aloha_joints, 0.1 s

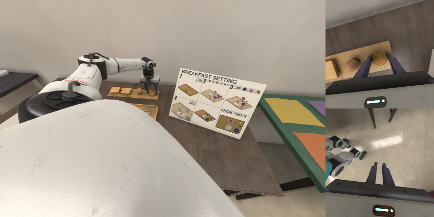R joints 79 96 -70 132 -83 96 10, 289 -391 1009, 0 0 -100, 44 -90 0, 18. L joints 59 76 -73 62 -96 64 29, 447 667 844, 15 14 -98, 67 -75 0, 60. Torso joints 399. Base. Head 54 46. Camera 117 66 1370, 41 57 -72, 81 -58 0
[1.022, 1.324, -1.282, 1.081, -1.675, 1.110, 0.506, 0.47, 1.383, 1.674, -1.221, 2.300, -1.448, 1.684, 0.176, 0.14, 0.399, 0.000, 0.000, 0.000, 0.950, 0.801]

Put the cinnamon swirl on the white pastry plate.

[1.023, 1.324, -1.282, 1.082, -1.676, 1.110, 0.507, 0.43, 1.383, 1.674, -1.221, 2.300, -1.448, 1.684, 0.176, 0.14, 0.399, 0.000, 0.000, 0.000, 0.949, 0.801]
